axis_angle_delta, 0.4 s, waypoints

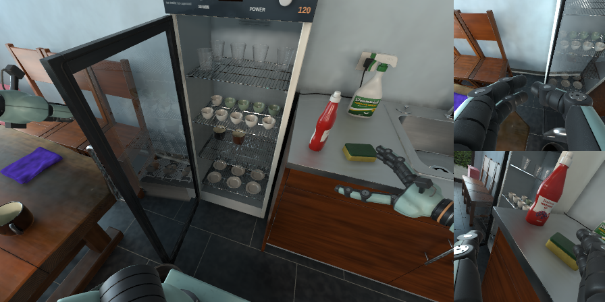R 571 -230 442, 65 72 -23, 75 -57 34, 152, tips 0 -92 177, 15 90 178, -15 90 178. L 360 609 596, 77 18 -61, 23 -97 0, 5, tips 0 14 177, 15 -13 178, -15 -13 178. Camera 49 28 898, 70 25 -68, 33 -94 0

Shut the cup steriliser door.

right position: 0.0 0.0 0.0
left position: 0.0 -3.1 0.3; rotation: -0.66 -0.26 -0.71 0.7; gripper: 0.5; thumb: 0.0 0.1 0.1; index: 0.0 0.0 0.0; middle: 0.0 0.0 0.0
